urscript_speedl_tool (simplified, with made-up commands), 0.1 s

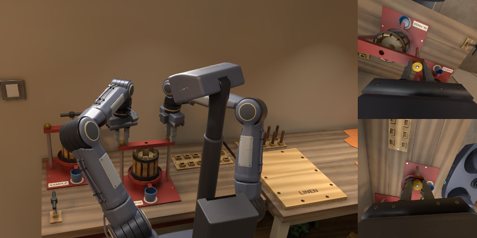R 20 764 1308, 0 100 0, 57 0 -82, 26. L -166 764 1249, 0 100 0, -85 0 -53, 25. Base. Camera 988, 3 46 89, 100 -7 0

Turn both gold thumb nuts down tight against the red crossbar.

right: speedl(in_tool([0.000, 0.000, 0.000, 0.00, 0.00, 0.00]), a=5)
right: rq_move(169)
left: speedl(in_tool([0.000, 0.000, 0.000, 0.00, 0.00, 0.00]), a=5)
left: rq_move(168)
set_base([0.000, 0.000, 0.00])
